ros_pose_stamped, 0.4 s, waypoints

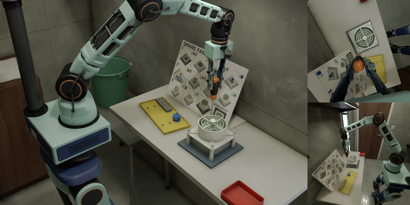R 569 -155 261, 0 1 -100, -99 14 0, 31. Base. Camera -381 -992 955, 51 67 -54, 80 -61 0
pose: {position: {x: 0.5692, y: -0.1549, z: 0.2607}, orientation: {x: -0.656, y: 0.754, z: 0.003, w: 0.004}}
gripper: {position: 0.0310}
base: {forward: 0.0000, left: 0.0000, turn_left: 0.000}

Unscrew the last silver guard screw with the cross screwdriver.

pose: {position: {x: 0.5696, y: -0.1544, z: 0.2611}, orientation: {x: -0.239, y: 0.971, z: 0.000, w: 0.004}}
gripper: {position: 0.0000}
base: {forward: -0.0002, left: 0.0001, turn_left: 0.000}
